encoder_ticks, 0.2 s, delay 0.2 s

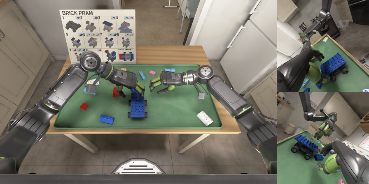R joints 34 37 -41 84 116 -63 -77, 464 -87 79, 2 56 -83, 4 83 56, 32, tips 15 24 124, 24 70 125, 6 70 126, -10 40 66, -21 39 60. L joints 39 27 -40 103 81 -81 -42, 410 29 117, -2 -17 -99, 6 98 -17, 59, tips 15 -12 124, 23 -88 125, 6 -85 125, -10 -40 66, -22 -39 60. Torso joints 457. Base. Head 0 55. Camera 95 -2 595, 57 0 -82, 0 -100 0
2439,2471,1584,3002,3364,1335,1167,32,15,24,124,24,70,125,6,70,126,-10,40,66,-21,39,60,2497,2354,1596,3225,2968,1128,1572,59,15,-12,124,23,-88,125,6,-85,125,-10,-40,66,-22,-39,60,457,0,0,2048,2048,2675

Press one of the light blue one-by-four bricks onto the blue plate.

2604,2494,1461,2997,3096,1407,1523,32,15,24,124,24,70,125,6,71,126,-10,40,66,-21,39,60,2344,2376,1788,3056,3235,1164,1222,27,15,-28,124,23,-68,125,6,-66,125,-10,-40,66,-21,-39,59,456,0,0,2048,2050,2674
